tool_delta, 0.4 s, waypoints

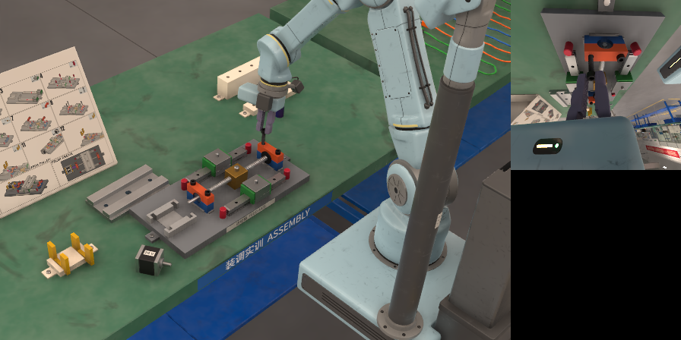R 75 1106 1512, -9 98 -19, 86 -2 -51, 11. Base. Camera 1217, 3 63 77, 100 -4 0

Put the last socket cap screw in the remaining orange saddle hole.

R502500509500500500489 B500500500
